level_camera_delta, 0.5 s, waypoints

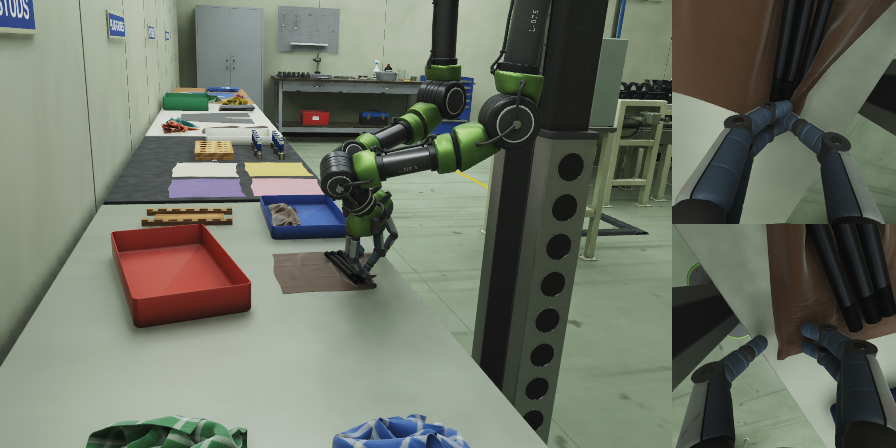R 107 475 1383, 0 100 0, -99 0 13, 36, tips 0 -27 145, 12 26 147, -12 26 147. L 78 460 1201, 0 99 10, 89 -5 45, 0, tips 0 3 144, 12 0 146, -12 0 146. Base. Camera 1316, 1 29 96, 100 -4 0

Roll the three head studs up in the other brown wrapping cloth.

R500505500500500500499t500500500i500500500m500500500 L500500500t500480489i500517490m500516490 B500500500
